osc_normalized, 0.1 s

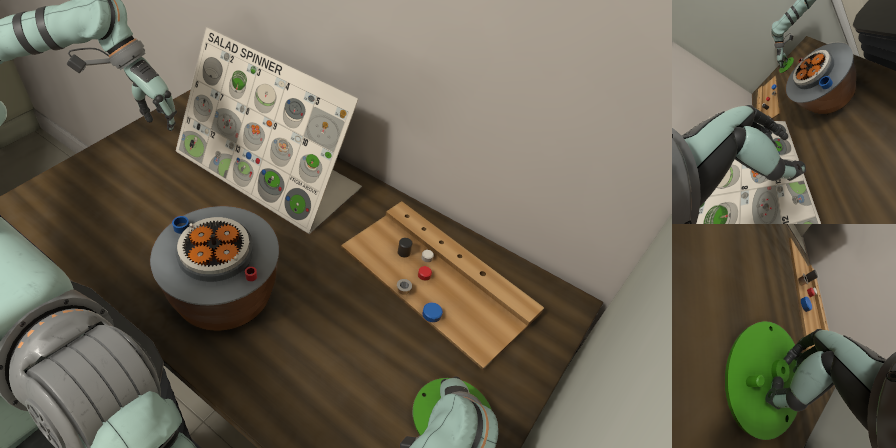R 431 -505 4, 15 -21 -97, 82 58 0, 12, tips 14 21 91, 15 55 91, 5 37 55. L 465 205 226, 0 0 -100, -17 99 0, 24, tips 13 -14 104, 13 -64 105, 6 -36 62. Base. Camera -8 -572 878, 54 40 -74, 62 -78 3

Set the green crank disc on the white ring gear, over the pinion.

[0.001, 0.041, 0.078, 0.000, 0.000, 0.000, 1.00, 0.000, 0.000, 0.000, 0.000, 0.007, 0.001, 0.000, 0.000, 0.000, 0.002, -0.002, 0.000, 0.000, 0.000, 0.000, 0.40, 0.000, 0.000, 0.000, 0.000, 0.000, 0.000, 0.000, 0.000, 0.000, 0.000, 0.000, 0.000]
